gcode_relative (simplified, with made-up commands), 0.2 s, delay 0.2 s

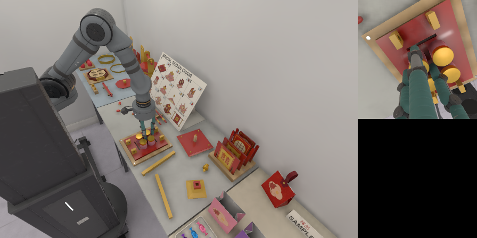R -37 -416 801, 0 0 -100, -97 -24 0, 41. Base. Camera -609 -165 1505, 56 -44 -70, -58 -81 5

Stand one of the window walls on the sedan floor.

G91 G1 X0.0 Y0.1 Z23.9
